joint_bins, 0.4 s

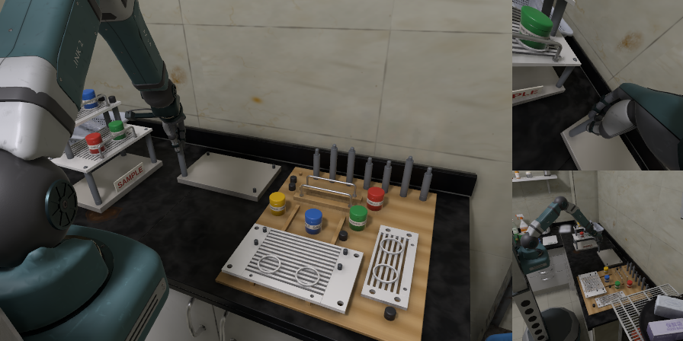R joints -13 49 95 -2 2, 673 160 124, 1 2 -100, 98 20 2, 8, tips 15 36 125, 24 57 125, 7 60 125. Torso joints 713. Base. Camera -147 -313 601, 81 24 -53, 25 -97 -6

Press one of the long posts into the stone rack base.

128 118 132 133 130 34 125 102 138 131 141 132 129 141 132 128 128 128 128
